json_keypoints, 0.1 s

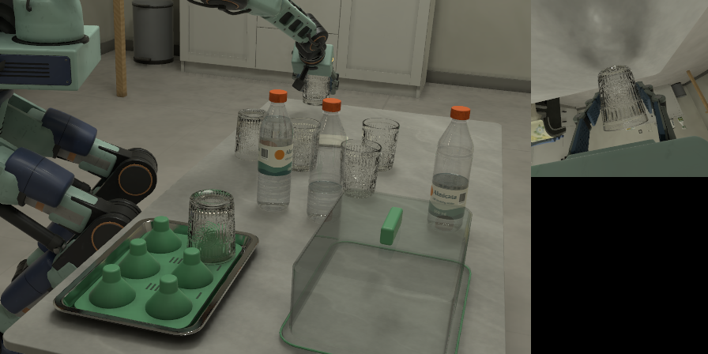R 623 381 532, 19 75 -63, -97 25 1, 73. Base. Camera 384 -1471 1005, 6 93 -37, 100 -5 4
{"arm": {"points": [600.3, 290.7, 607.9, 668.3, 369.4, 532.0, 577.9, 392.8, 532.8]}, "base": [0.0, 0.0, 0.000]}

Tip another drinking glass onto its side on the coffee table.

{"arm": {"points": [587.0, 255.0, 649.8, 645.2, 325.0, 561.2, 563.7, 343.6, 561.7]}}
